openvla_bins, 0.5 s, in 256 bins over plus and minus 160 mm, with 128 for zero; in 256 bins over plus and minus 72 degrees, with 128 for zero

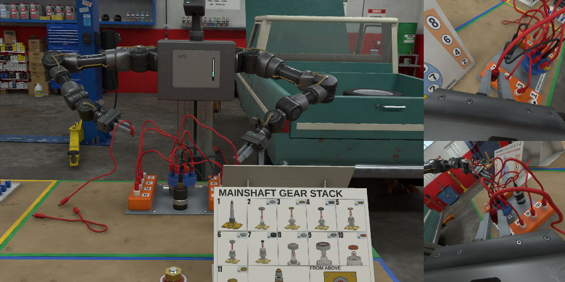R -339 -48 1793, 90 40 -19, -39 50 -77, 15. L 102 67 1667, -69 69 -22, -48 -21 85, 15. Base. Camera 697, 2 -96 -26

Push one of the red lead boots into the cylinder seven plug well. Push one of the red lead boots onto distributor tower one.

220 178 153 104 128 139 0 111 160 119 126 121 137 0 128 128 128
